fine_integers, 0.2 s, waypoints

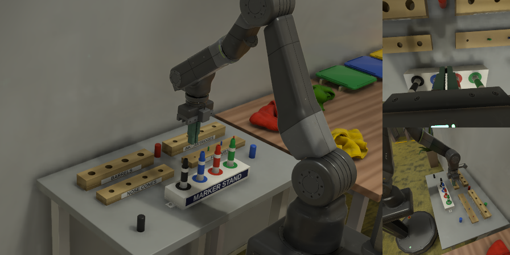R 543 -61 129, 0 -1 -100, 1 -100 1, 4. Base. Camera -517 1135 960, 60 -67 -44, -72 -69 8
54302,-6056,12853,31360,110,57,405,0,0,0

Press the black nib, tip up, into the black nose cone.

51691,-2234,14894,31404,119,-6,0,-10,19,-1
